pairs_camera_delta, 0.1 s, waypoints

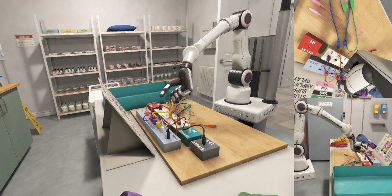R 92 0 824, -81 48 -33, 49 87 7, 6, tips 21 47 177, 22 86 179, 9 62 106, -14 57 94, -31 56 85. Base. Camera 388, -6 -96 -29

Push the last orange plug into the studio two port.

position x=+20 y=-3 z=-14 rotation rx=+18.5 ry=-25.6 rz=+12.8 grip=-1 thumb thumb_x=+0 thumb_y=+0 thumb_z=+0 index index_x=+0 index_y=+0 index_z=+0 middle middle_x=+0 middle_y=+0 middle_z=+0 ring ring_x=+0 ring_y=+0 ring_z=+0 little little_x=+1 little_y=+0 little_z=-1 | base forward=+0 left=+0 turn_left=+0.0
